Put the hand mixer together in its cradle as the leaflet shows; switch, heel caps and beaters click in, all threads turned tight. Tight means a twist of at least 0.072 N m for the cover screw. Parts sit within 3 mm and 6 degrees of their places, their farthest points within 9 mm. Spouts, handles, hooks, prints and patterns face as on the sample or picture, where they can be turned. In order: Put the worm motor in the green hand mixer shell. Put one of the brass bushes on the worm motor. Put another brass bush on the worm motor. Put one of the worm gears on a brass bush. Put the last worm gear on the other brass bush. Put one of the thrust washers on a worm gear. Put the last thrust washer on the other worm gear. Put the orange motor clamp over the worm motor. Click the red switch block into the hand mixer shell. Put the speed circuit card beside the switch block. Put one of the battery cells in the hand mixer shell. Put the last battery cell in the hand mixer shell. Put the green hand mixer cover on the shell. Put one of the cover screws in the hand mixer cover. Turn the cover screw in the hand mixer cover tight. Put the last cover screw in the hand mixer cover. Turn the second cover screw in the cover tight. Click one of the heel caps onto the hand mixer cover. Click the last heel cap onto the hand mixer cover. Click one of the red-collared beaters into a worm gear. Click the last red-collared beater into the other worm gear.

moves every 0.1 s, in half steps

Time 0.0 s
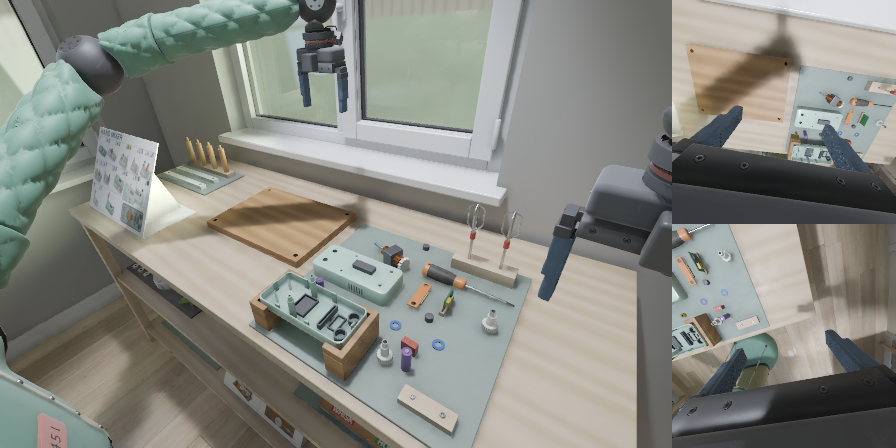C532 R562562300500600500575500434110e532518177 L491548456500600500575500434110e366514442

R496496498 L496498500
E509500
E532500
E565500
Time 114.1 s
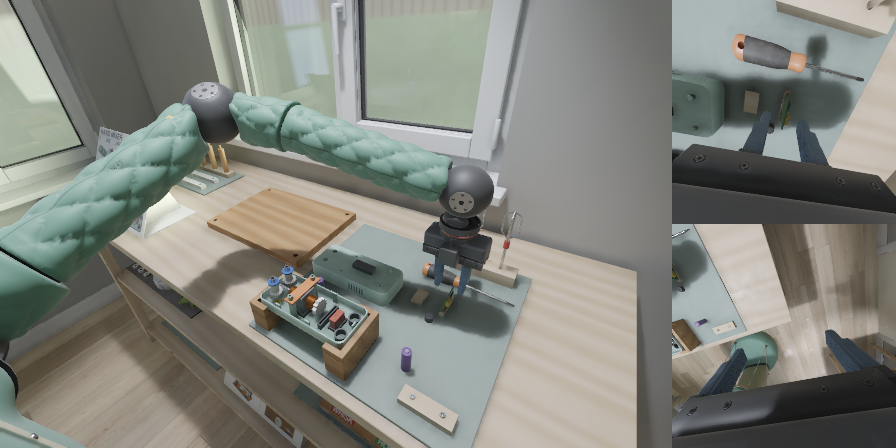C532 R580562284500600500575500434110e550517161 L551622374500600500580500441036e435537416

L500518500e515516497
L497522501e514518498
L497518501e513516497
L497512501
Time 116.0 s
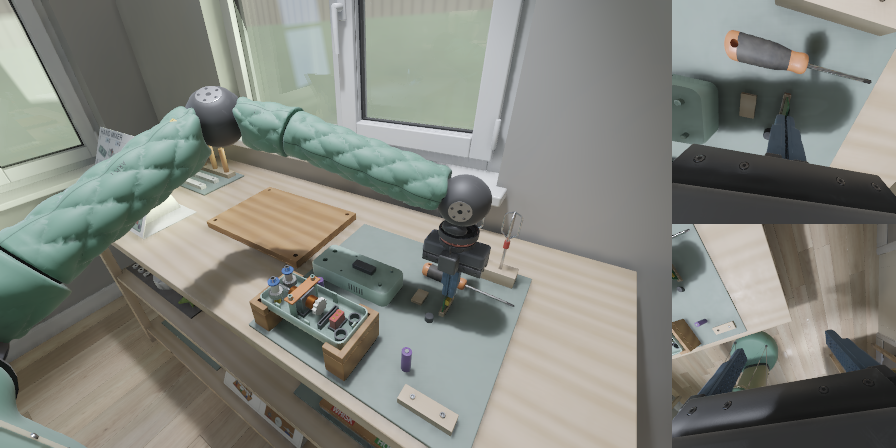C532 R580562284500600500575500434110e550517161 L552625374500600500581500441001e436539417

L490440497
L479424494e487468495
L453420487501500498500e468456502
L423430479e449458512
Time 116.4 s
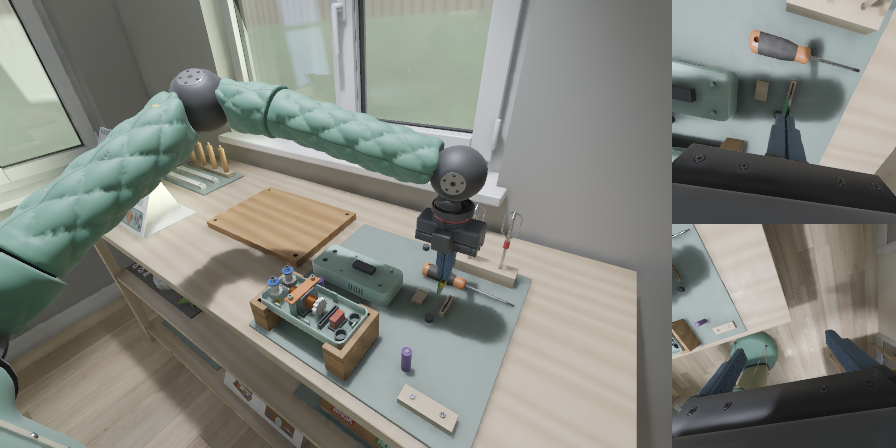C532 R580562284500600500575500434110e550517161 L547612373501600500581499441001e430530417

L402452477e438468520
L390470473e433474522
L389484471
L388486470
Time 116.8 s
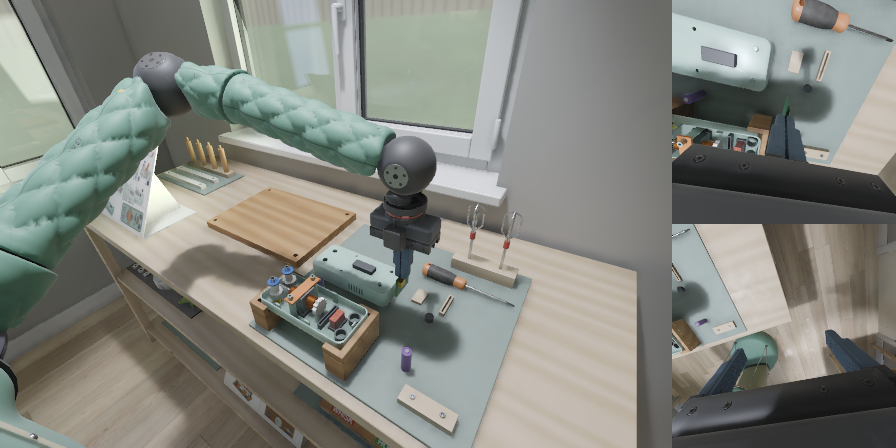C532 R580562284500600500575500434110e550517161 L526605367501600500581499441001e414523422

L388486470502498501500e435482518
L388484470e432480515
L392486470e435484514
L396490472e439492514
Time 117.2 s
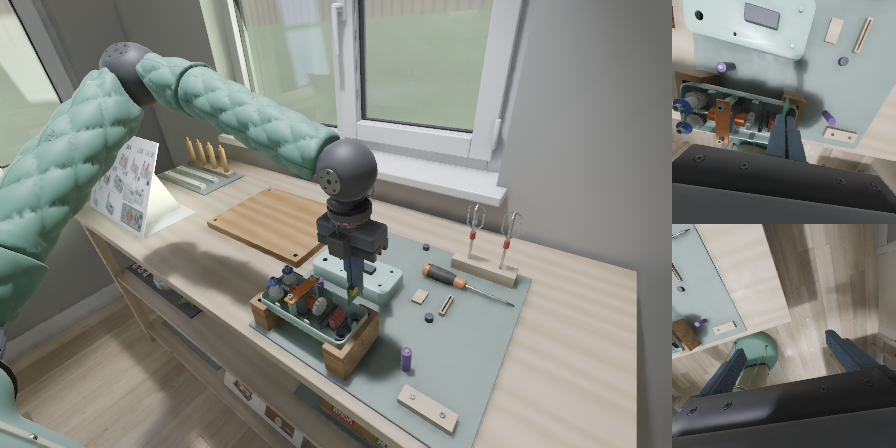C532 R580562284500600500575500434110e550517161 L504603361502600501581500441001e398518425

L413502478e453498512
L434514484e470506511
L464520491e493512510
L488518496e508512506
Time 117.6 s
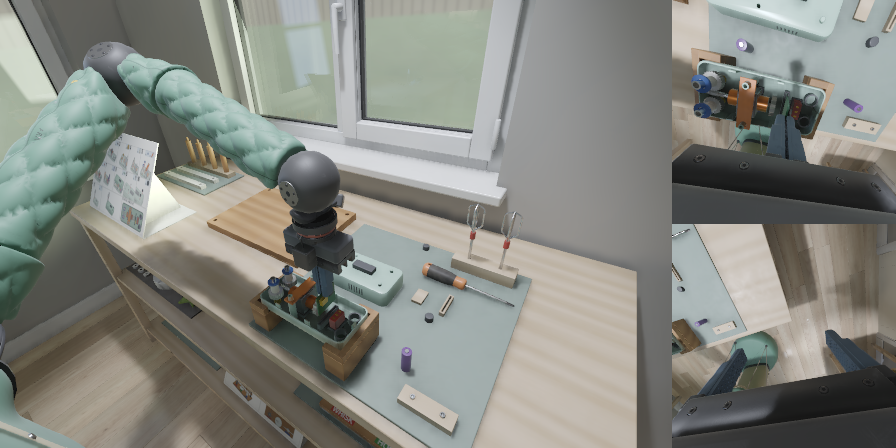C532 R580562284500600500575500434110e550517161 L490605357501600501581500441001e389518427

L498514499
hold
hold
hold
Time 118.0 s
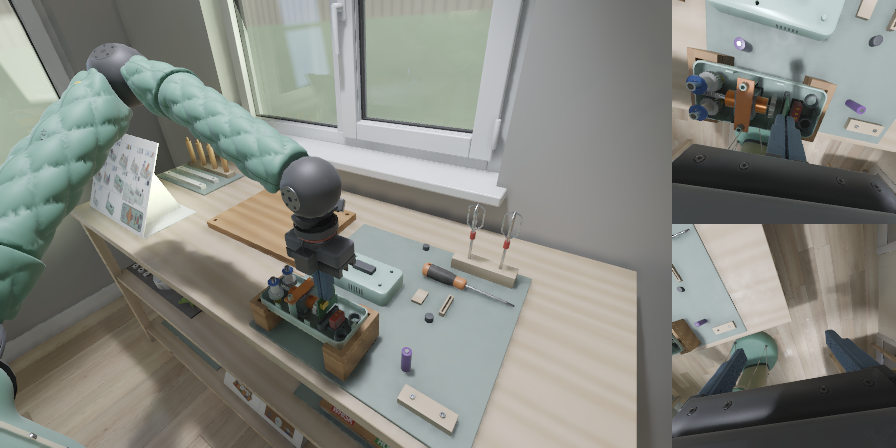C532 R580562284500600500575500434110e550517161 L490607357501600501581500441001e390518427

hold
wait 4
L496500500
L496504500
L498506499498502499500
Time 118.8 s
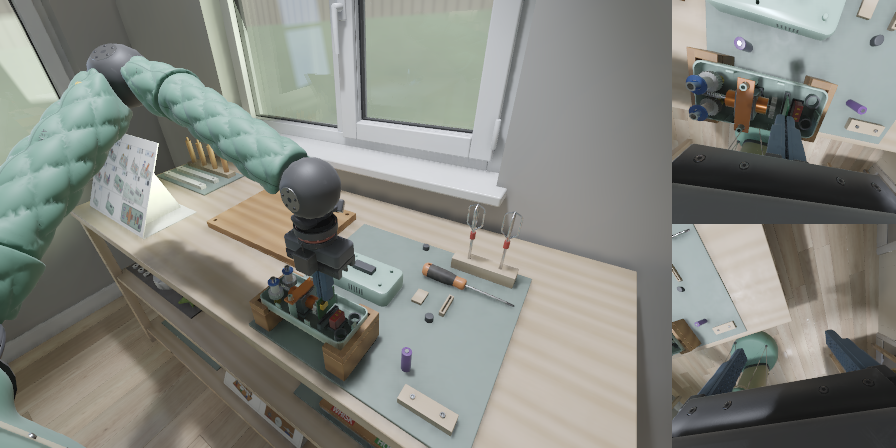C532 R580562284500600500575500434110e550517161 L490607358501600501581500441001e390519428

L498506499
L497508501
L496508500
L498508499
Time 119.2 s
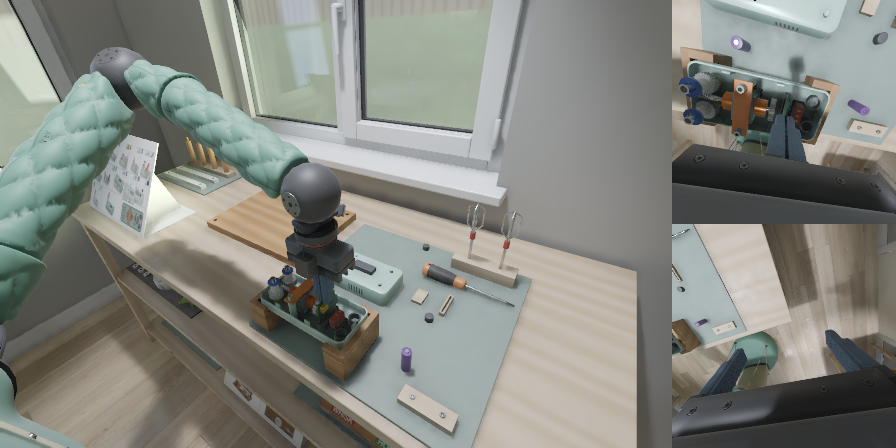C532 R580562284500600500575500434110e550517161 L490610358501600500581499441001e391520428

L498508499
L498508499
L498508499
L498510499
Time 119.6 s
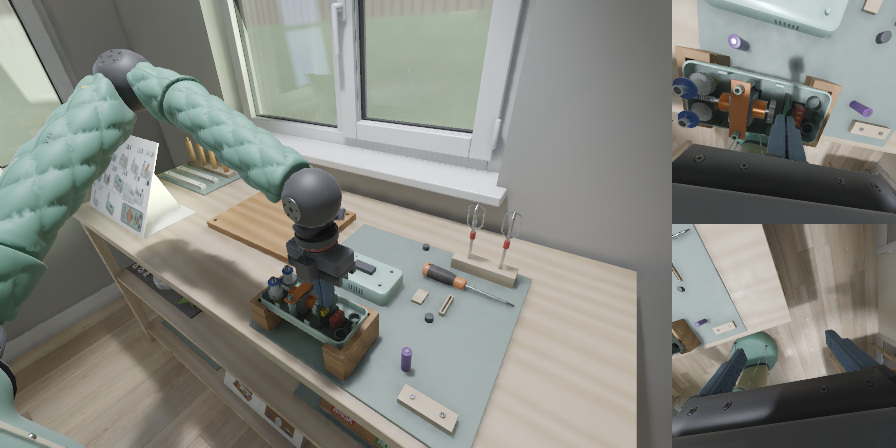C532 R580562284500600500575500434110e550517161 L490612357501600500580500441001e391521429

L497510501
L497512501
L498512499
L498510499
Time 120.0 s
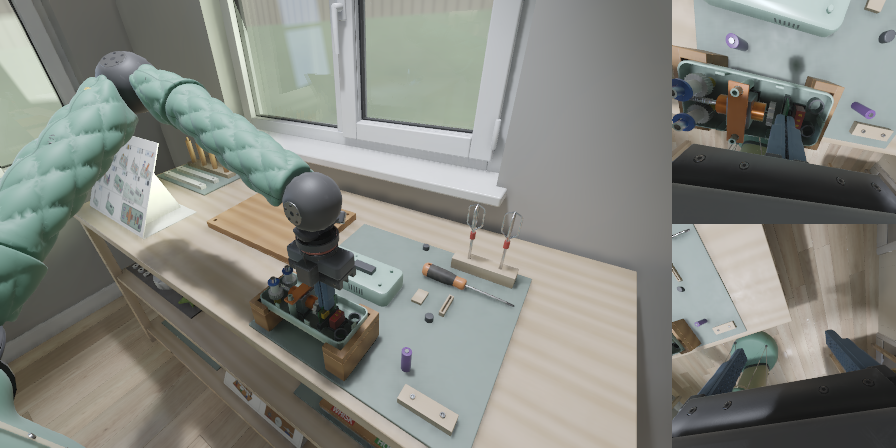C532 R580562284500600500575500434110e550517161 L490613357501600500581499441001e392522429

hold
L496508500
L496504500
L496500498
hold
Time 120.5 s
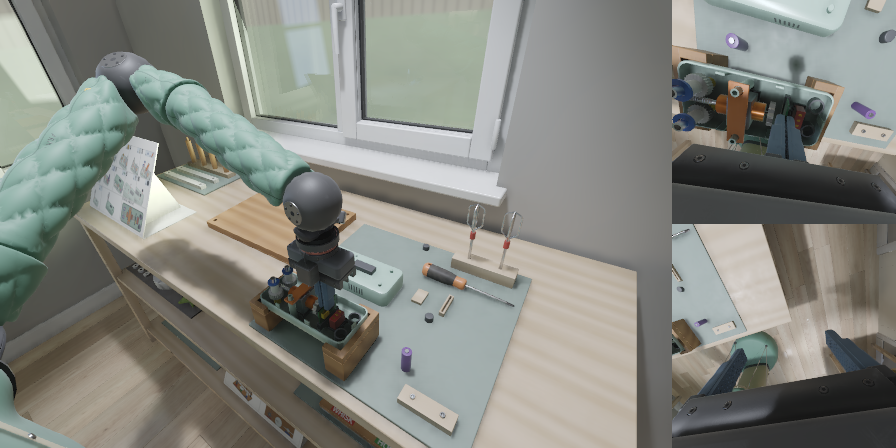C532 R580562284500600500575500434110e550517161 L490613358501600500581499441001e392522429

hold
L496498498
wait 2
L497498501500500500512
hold
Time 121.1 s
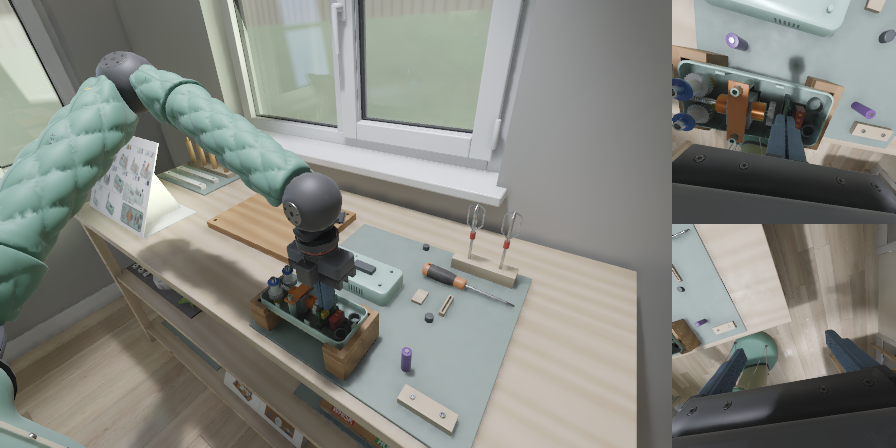C532 R580562284500600500575500434110e550517161 L490613357501600500581500441002e392522429

hold
hold
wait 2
L496486498e505496496
L496476503e498490495
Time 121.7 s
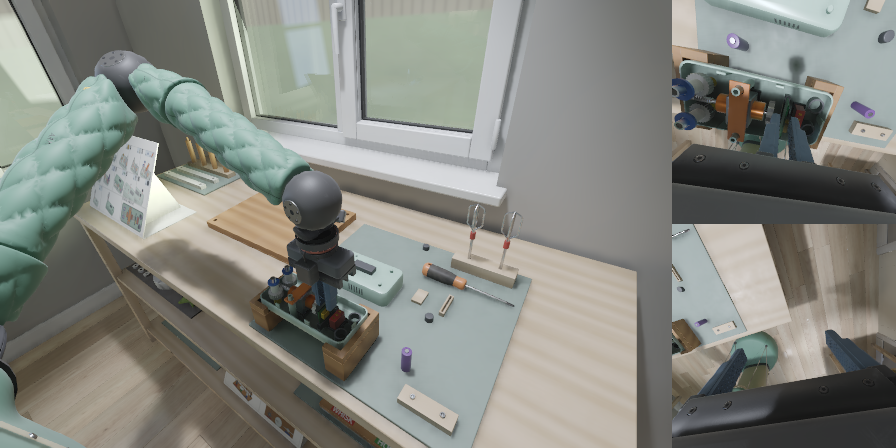C532 R580562284500600500575500434110e550517161 L490612357501600500580500441013e392522429

L494462517
L491456536
L484464562
L479478586
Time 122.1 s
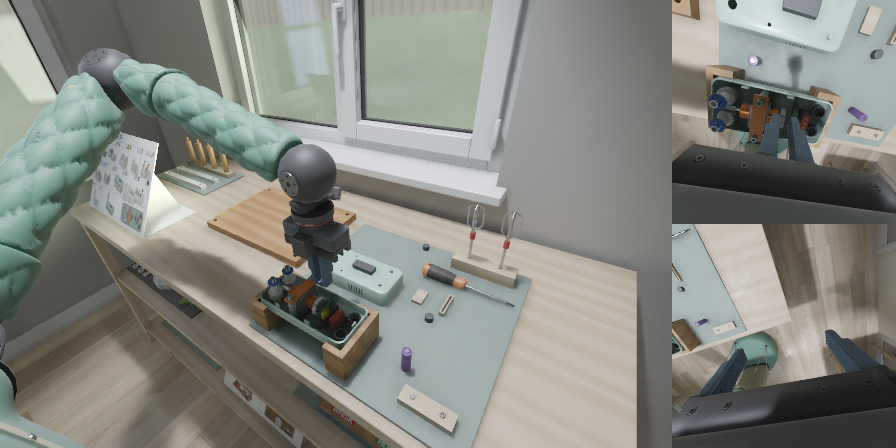C532 R580562284500600500575500434110e550517161 L488605367501600500581499441013e383520430

L476496596e442528522
L479510595e450530519
L483532572e470534519
L487550552e488540519
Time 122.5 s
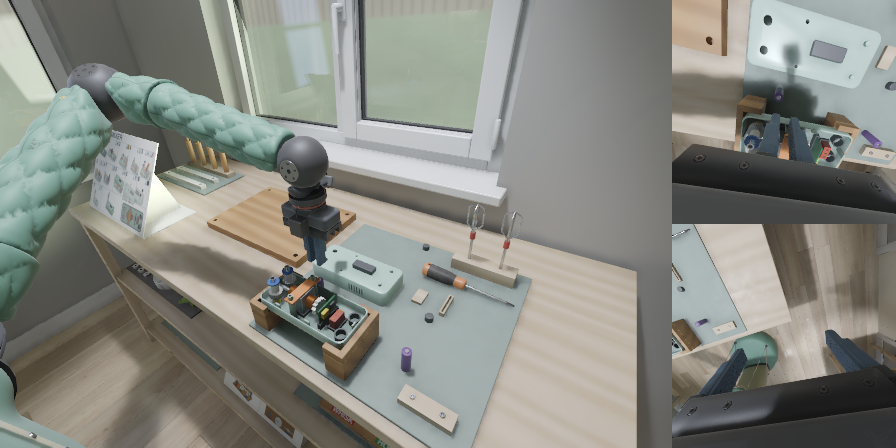C532 R580562284500600500575500434110e550517161 L484608383501600500581499441013e371526434

L492554529e504534513
L495550513500500500500e512528511
L496534503
L497520501500500500500
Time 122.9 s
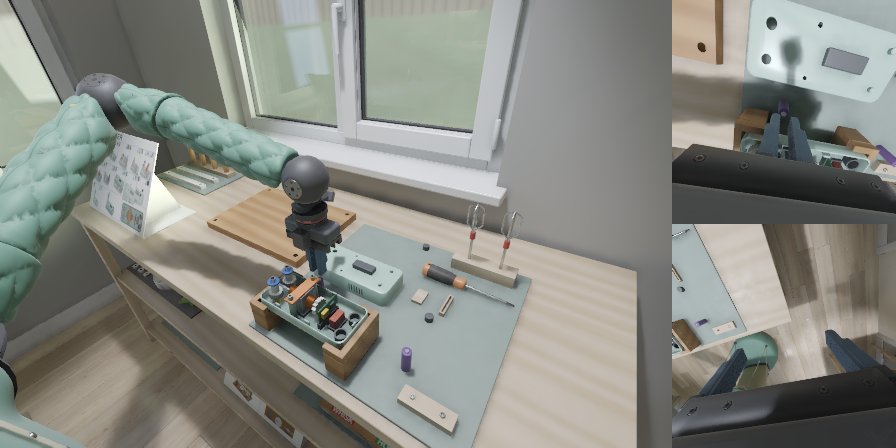C532 R580562284500600500575500434110e550517161 L484618387501600500580500441013e371532437

hold
L498502499
hold
hold
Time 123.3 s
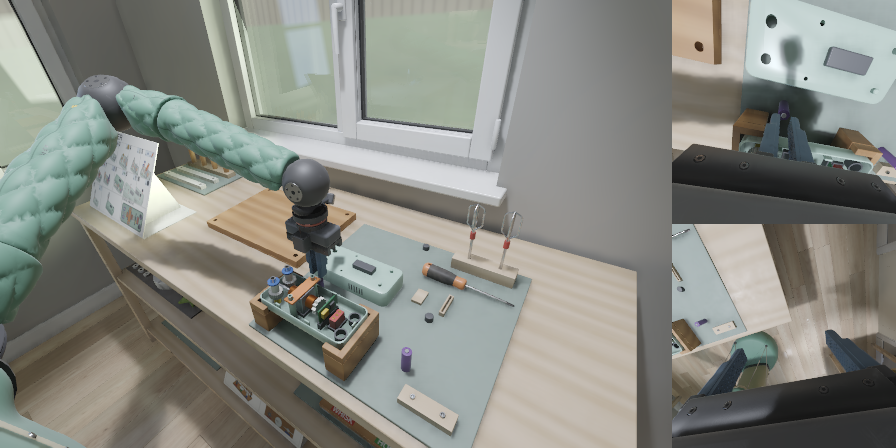C532 R580562284500600500575500434110e550517161 L484620387500600500580500441013e372532437

hold
hold
L496498500500500500518
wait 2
L498496499
hold
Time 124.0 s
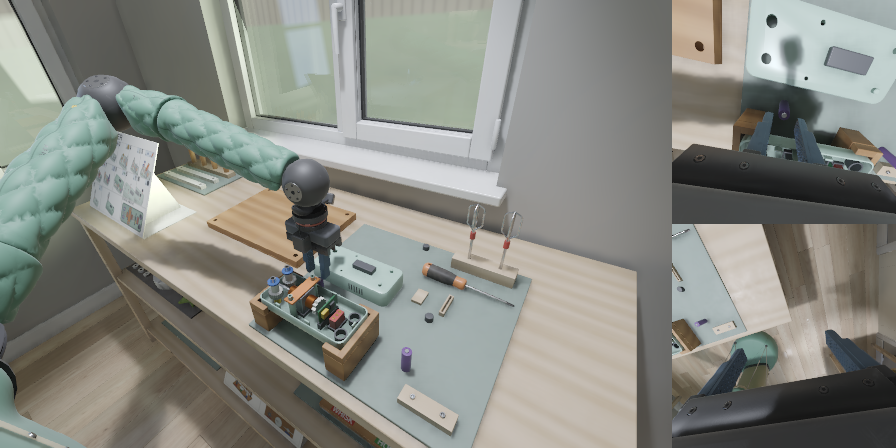C532 R580562284500600500575500434110e550517161 L484619387500600500580500441031e371532437

hold
L497500501
L497508501
L497518501
L498528499
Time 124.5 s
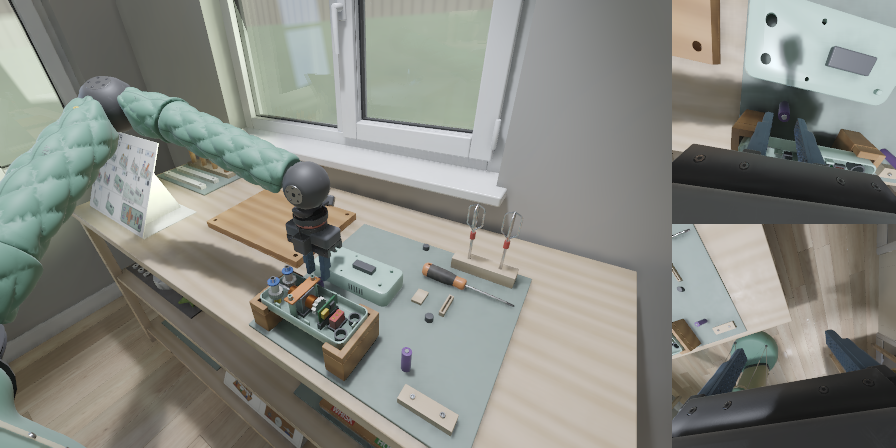C532 R580562284500600500575500434110e550517161 L484621387500600500580500441031e372533437

L498534499
L498530499
L497520501e515508501
Le512502499
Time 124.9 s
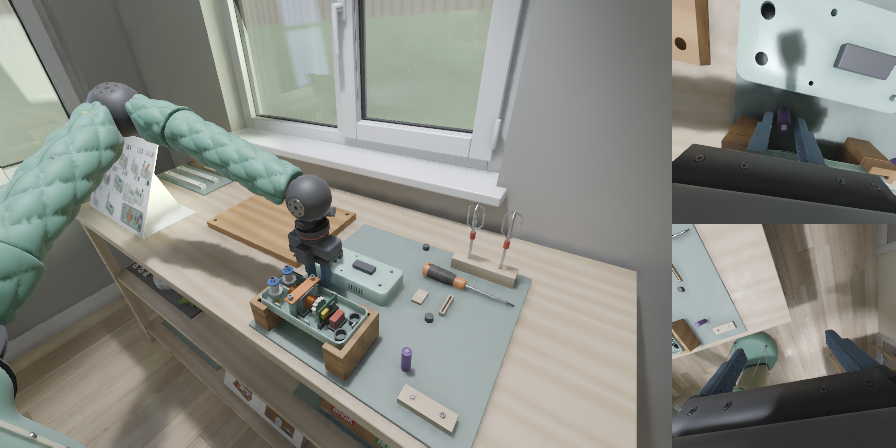C532 R580562284500600500575500434110e550517161 L484628388500600500581500441031e374536438

L496500498
hold
hold
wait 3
L500498500
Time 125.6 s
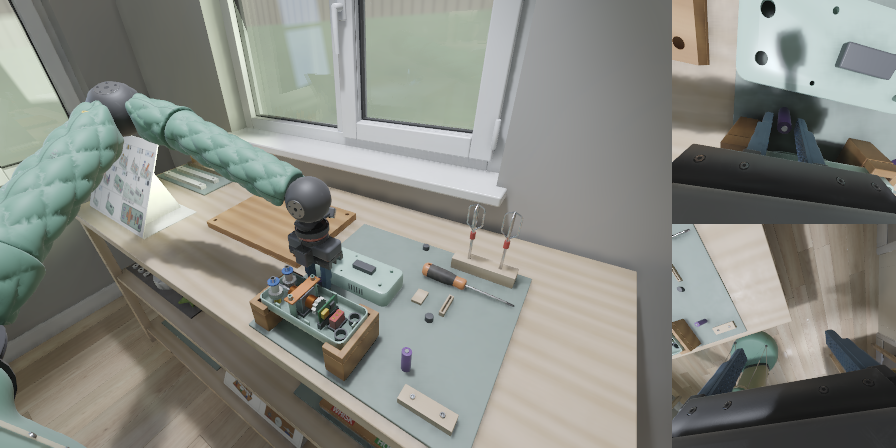C532 R580562284500600500575500434110e550517161 L484628387500600500580500441031e374536438

hold
L498498499
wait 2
L498496499500500500469
hold
